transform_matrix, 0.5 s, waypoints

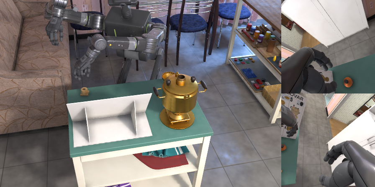R 584 -226 1085, -1 1 -100, 100 -1 -1, 33, tips 15 23 124, 23 71 125, 6 71 126, -10 40 66, -21 39 59. L 674 -48 948, 0 0 -100, -71 70 0, 33, tips 15 -23 124, 24 -71 126, 7 -71 126, -10 -40 66, -21 -39 60. Base. Camera 1915 694 1975, -74 -24 -63, -31 95 0
right matrix: 0.006 1.000 -0.009 0.584 1.000 -0.006 0.008 -0.226 0.008 -0.009 -1.000 1.085; gripper: 0.033; thumb: 0.015 0.023 0.124; index: 0.023 0.071 0.125; middle: 0.006 0.071 0.126; ring: -0.010 0.040 0.066; little: -0.021 0.039 0.059
left matrix: -0.703 -0.711 -0.001 0.674 -0.711 0.703 0.001 -0.048 0.000 0.001 -1.000 0.948; gripper: 0.033; thumb: 0.015 -0.023 0.124; index: 0.024 -0.071 0.126; middle: 0.007 -0.071 0.126; ring: -0.010 -0.040 0.066; little: -0.021 -0.039 0.060
base: 0.000 0.000 0.000

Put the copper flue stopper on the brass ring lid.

right matrix: 0.006 1.000 -0.009 0.584 1.000 -0.006 0.008 -0.226 0.007 -0.009 -1.000 1.085; gripper: 0.034; thumb: 0.015 0.022 0.124; little: -0.022 0.039 0.060
left matrix: -0.698 -0.716 -0.004 0.706 -0.716 0.698 0.001 -0.043 0.002 0.004 -1.000 0.797; thumb: 0.015 -0.023 0.125; middle: 0.007 -0.071 0.125; little: -0.021 -0.039 0.059
